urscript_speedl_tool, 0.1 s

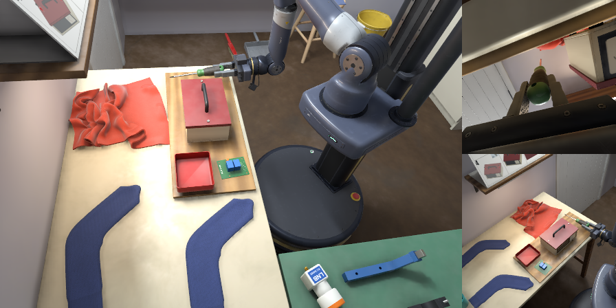R 8 776 973, -98 9 -18, 17 -6 -98, 33. Base. Camera 843, 6 80 60, 100 -8 0

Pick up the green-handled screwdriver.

speedl(in_tool([-0.203, 0.081, -0.018, -0.30, 0.60, 0.96]), a=5)
rq_move(253)
set_base([0.000, 0.000, 0.00])
